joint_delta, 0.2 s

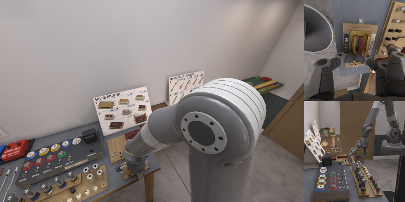R joints -17 11 24 142 -40 23 43, 374 222 24, 23 4 -97, 90 38 23, 0, tips 0 -13 158, 30 101 174, 0 9 160, -30 99 175. Torso joints 745. Base. Camera 28 152 745, 81 -4 -58, -5 -100 0

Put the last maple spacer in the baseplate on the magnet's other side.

R507510505492509510482501t500503498i500500500m500495497r500500500 B500500500
